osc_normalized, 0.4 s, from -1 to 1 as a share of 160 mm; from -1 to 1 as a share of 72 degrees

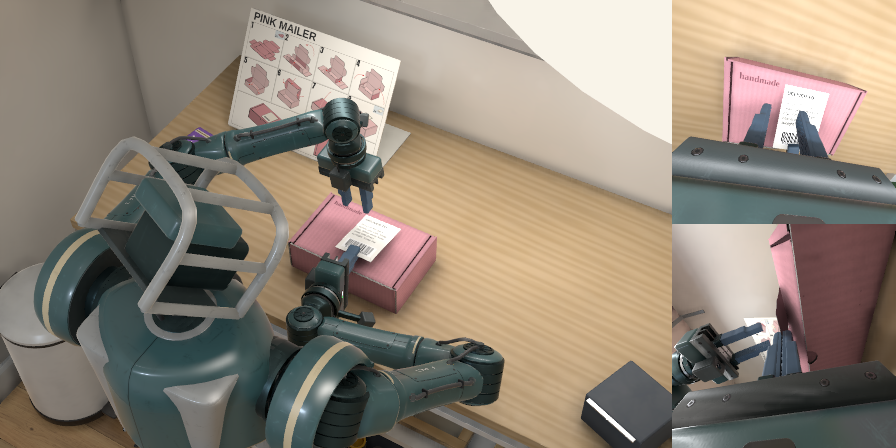R 462 -7 851, 98 14 -14, -14 -1 -99, 0. L 544 31 893, 7 -7 -100, -1 -100 7, 34. Base. Camera -612 -713 2340, 56 38 -74, 52 -85 -5

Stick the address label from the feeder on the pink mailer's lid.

[0.000, 0.000, 0.000, 0.000, 0.000, 0.000, 1.00, 0.073, -0.189, -0.285, 0.045, 0.004, 0.000, 0.38, 0.000, 0.000, 0.000]
